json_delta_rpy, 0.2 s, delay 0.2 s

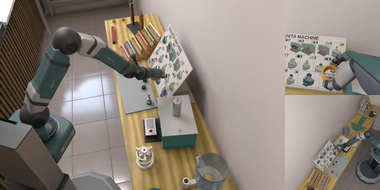R 575 -357 1010, 58 14 -80, 24 -97 0, 52, tips 15 15 124, 24 81 126, 6 83 125. Base. Camera -386 -654 1954, 63 25 -74, 31 -95 -6

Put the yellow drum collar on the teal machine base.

{"arm": {"position": {"x": -38.1, "y": -33.4, "z": 23.6}, "rotation": {"roll": 0.1, "pitch": -0.3, "yaw": -5.1}, "grip": 0.38}}
